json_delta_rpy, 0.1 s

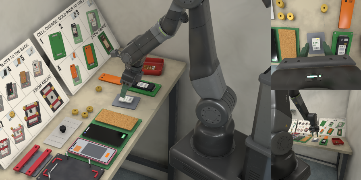R 449 52 60, 27 12 -95, 40 -92 0, 47. Camera -565 1075 1144, 55 -58 -60, -74 -67 -3

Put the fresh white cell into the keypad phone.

{"arm": {"position": {"x": 0.2, "y": 0.0, "z": -0.5}, "grip": 0.44}}
